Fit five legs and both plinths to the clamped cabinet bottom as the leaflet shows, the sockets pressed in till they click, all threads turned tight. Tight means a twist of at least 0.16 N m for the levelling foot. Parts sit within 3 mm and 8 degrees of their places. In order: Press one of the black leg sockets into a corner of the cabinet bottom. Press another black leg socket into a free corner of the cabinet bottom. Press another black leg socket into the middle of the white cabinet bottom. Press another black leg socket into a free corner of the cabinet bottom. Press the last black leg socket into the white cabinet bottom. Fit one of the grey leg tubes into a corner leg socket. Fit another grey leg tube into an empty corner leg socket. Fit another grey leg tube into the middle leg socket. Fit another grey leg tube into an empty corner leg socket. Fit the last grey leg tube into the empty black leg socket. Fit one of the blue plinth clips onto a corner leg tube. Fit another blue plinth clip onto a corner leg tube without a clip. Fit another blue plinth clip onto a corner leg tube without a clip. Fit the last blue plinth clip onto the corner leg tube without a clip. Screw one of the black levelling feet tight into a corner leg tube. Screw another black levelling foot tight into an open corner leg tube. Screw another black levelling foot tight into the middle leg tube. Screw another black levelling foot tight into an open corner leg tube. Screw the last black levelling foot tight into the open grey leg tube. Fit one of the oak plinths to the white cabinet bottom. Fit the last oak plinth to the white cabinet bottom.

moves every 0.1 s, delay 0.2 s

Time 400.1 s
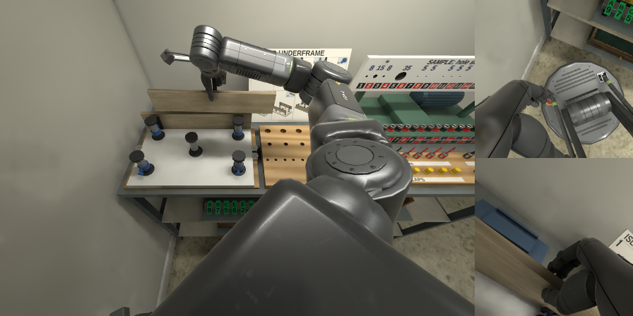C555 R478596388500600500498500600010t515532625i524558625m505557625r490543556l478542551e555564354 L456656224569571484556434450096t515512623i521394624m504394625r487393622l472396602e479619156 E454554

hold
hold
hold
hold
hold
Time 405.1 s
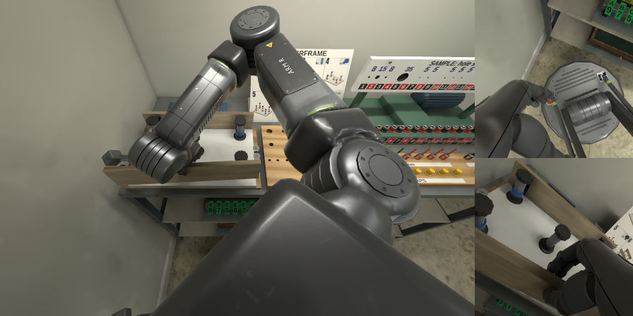C555 R463611321500600500498500600010t514532624i524557625m507558625r490543556l478542551e510540353 L457656224569571484556434450096t515512623i521394624m504394625r487393622l472396602e481618155 E454554

hold
R498504503501502500500
R497509505501503500500t504525491
R497510508501503500500
R498506510
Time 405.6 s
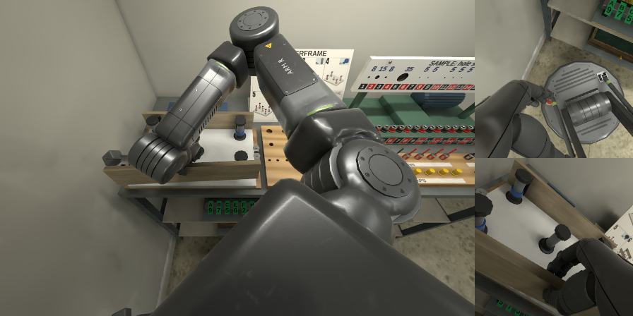C555 R462612322500600501499499600010t514532624i524557625m507558625r490543556l478542551e510540353 L457656224569571484556434450096t515512623i521394624m504394625r487393622l472396602e481618155 E454554

R500503511
R500502510502500500500t504526490
R500502507503500500500
R499503504503500500500
R499503501501500500500
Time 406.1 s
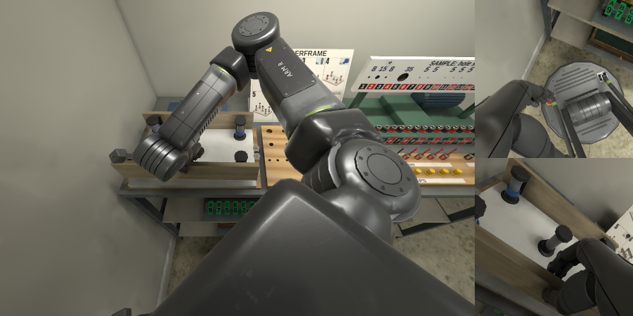C555 R462616326500600502501498600010t515532625i524557625m507557625r490543556l478542551e511542354 L457656224569571484556434450096t515512623i521394624m504394625r487393622l472396602e481618155 E454554

R499504500499500500500
R499505500497500500500
R500506500
R500504500
R500501499499500500500
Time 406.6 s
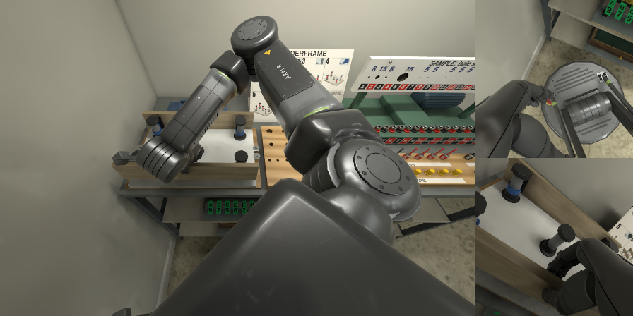C555 R462619327500600502501498600010t515532625i524557625m507557625r490543556l478542551e511544354 L457656224569571484556434450096t515512623i521394624m504394625r487393622l472396602e481618155 E454554

hold
hold
R499498500
R499500500
R499504500
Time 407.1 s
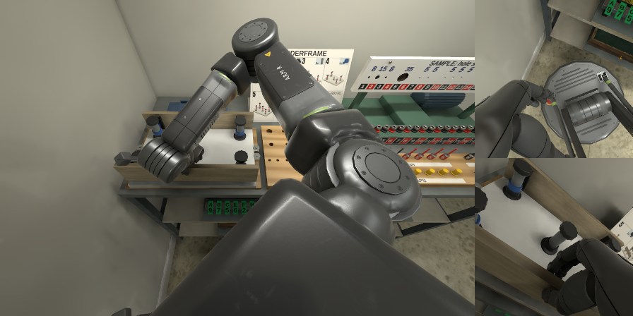C555 R462620327500600501501499600010t515532625i524557625m507557625r490543556l478542551e512545354 L457656224569571484556434450096t515512623i521394624m504394625r487393622l472396602e481618155 E454554

R500507499500499500500
R500507499
R500505499
R500504500e498501499
R500502500e498499499
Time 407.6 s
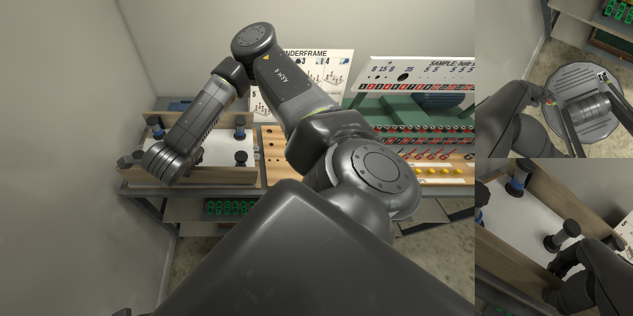C555 R462623326499600500500500600010t515532625i524557625m507557625r490543556l478542551e511547354 L457656224569571484556434450096t515512623i521394624m504394625r487393622l472396602e481618155 E454554

Rt505527490i498490497e498497499
hold
hold
hold
R499501501t503520493i498492497m499489495
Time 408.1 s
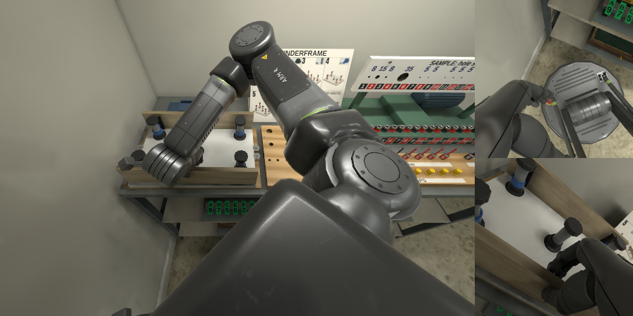C555 R462623326499600501500499600010t515532625i524557625m507557625r490543556l478542551e510546354 L457656224569571484556434450096t515512623i521394624m504394625r487393622l472396602e481618155 E454554

R499501501500499500500t501507498i499497499m500496498
Rt500499500i500501500m500501500
R500500500500500499500t500499500i500502500
Rt500499500i500502500m500502500
R500498500t500498500i500502500m500502500
R499488501t500495500i500506500m500506500r500499501l500499501
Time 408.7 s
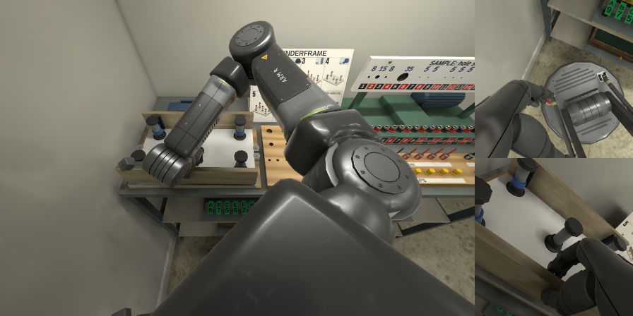C555 R462624326500600501499499600014t515530625i524559626m507559625r490543556l478542551e511546354 L457656224569571484556434450096t515512623i521394624m504394625r487393622l472396602e481618155 E454554

R499476501t500491500i500511500m500511500r500499504
R500463501t500487500i500515500m500516500l501498505
R502456500t500485500i500517500m499518500r500499507l501499504
R505448500i500513500m499513500l501498504e514461498
R507447500r500499505l501498503e516452495
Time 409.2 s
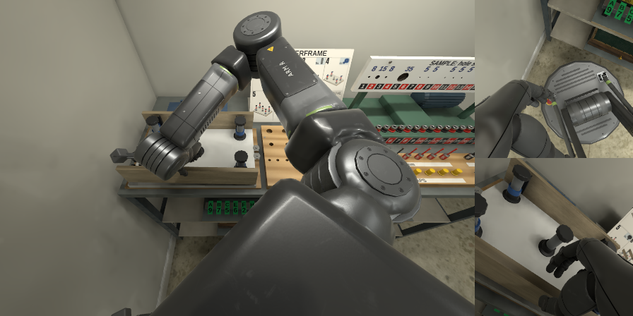C555 R462614326500600501500499600039t515519625i524573626m507573625r490541560l478540554e512542354 L457656224569571484556434450096t515512623i521394624m504394625r487393622l472396602e481618155 E454554

R508454501m500503500r500500502l500499503e516453492
R507469500r500500502l500500502e513465492
R504484501e508480495
Rl500501501
R499499501
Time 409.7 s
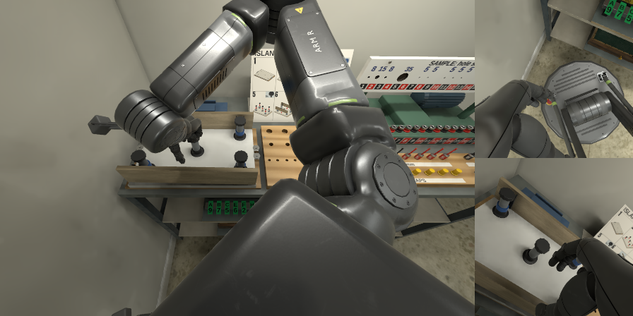C555 R466593326500600501500499600058t515510625i524583626m506583625r490540566l479538558e519523352 L457656224569571484556434450096t515512623i521394624m504394625r487393622l472396602e480618156 E454554

hold
hold
hold
hold
hold
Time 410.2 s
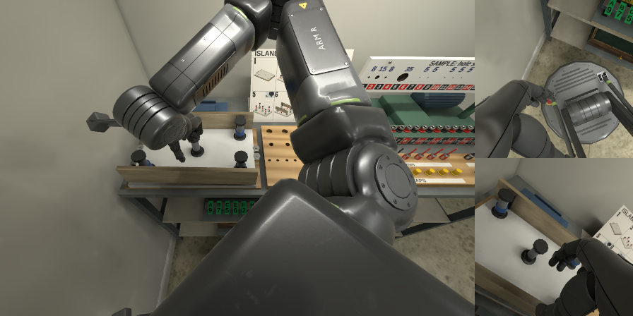C555 R466593326500600501500499600058t515510625i524583626m506583625r490540566l478539559e520521351 L457656224569571484556434450096t515512623i521394624m504394625r487393622l472396602e481618155 E454554

hold
hold
hold
hold
hold
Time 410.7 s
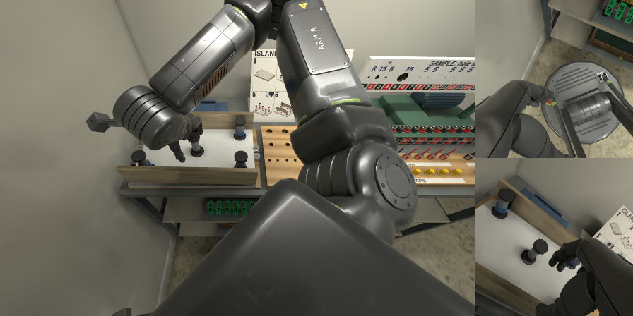C555 R466593326500600501500499600058t515510625i524583626m506583625r490540566l478539559e520521351 L457656224569571484556434450096t515512623i521394624m504394625r487393622l472396602e481618155 E454554

done
